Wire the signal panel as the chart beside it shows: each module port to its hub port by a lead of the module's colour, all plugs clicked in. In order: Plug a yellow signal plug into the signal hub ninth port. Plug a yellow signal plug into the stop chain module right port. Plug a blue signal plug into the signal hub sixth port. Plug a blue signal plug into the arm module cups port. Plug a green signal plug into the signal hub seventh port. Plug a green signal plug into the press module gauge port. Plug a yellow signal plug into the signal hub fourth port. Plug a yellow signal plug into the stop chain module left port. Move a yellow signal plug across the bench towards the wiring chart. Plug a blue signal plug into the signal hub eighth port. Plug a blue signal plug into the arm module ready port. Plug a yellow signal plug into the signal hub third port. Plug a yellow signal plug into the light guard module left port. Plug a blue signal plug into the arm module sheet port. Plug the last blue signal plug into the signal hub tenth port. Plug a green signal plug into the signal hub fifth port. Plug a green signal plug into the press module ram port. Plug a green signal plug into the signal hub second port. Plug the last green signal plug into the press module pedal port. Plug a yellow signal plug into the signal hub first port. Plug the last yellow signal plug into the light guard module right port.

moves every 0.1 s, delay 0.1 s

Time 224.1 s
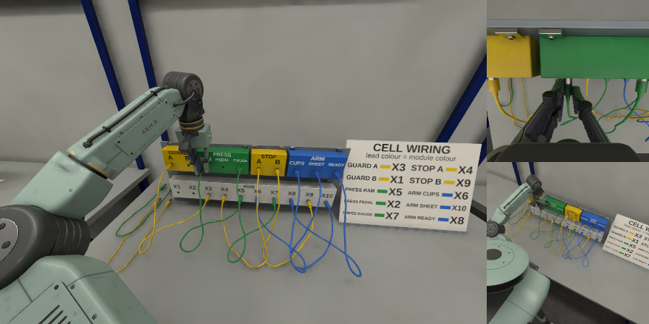C527 R466567367502598519600500491014e430551284

R501501509
hold
hold
hold
R500501503e499498497
R500501501501500500516
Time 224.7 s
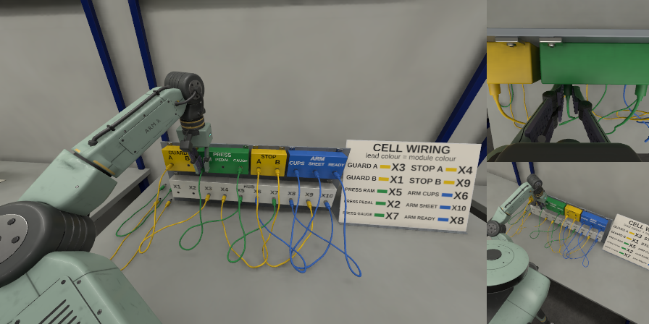C527 R466567368502598519600500491014e431551286

R500501500
hold
hold
hold
hold
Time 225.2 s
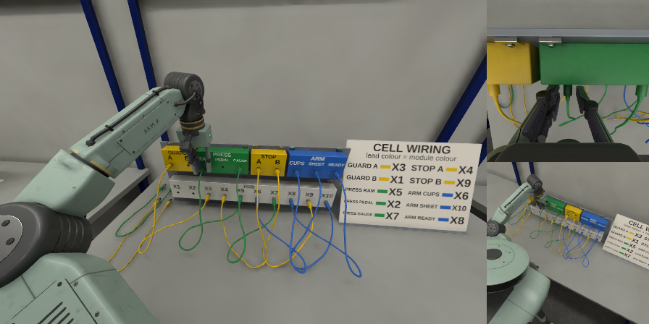C527 R466567368502598520600500491030e430550284

R500499500
R499493498
R496487494
R483489484
R469495474499500500500e486502474
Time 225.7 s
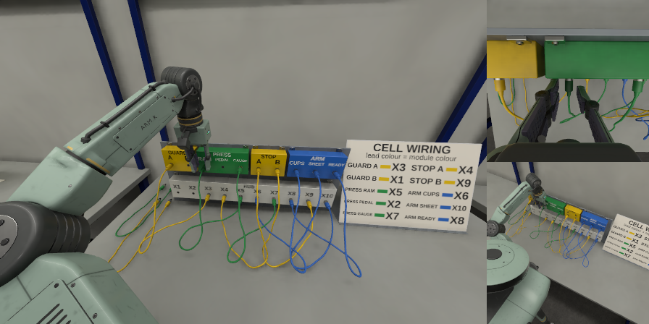C527 R465564366502598520600500491030e431549284

R460502469498500500500e482507467
R458506467497500500500e484502461
R457509467e486500457
R457509467498500500500e487505460
R458509468498500500500e491502461
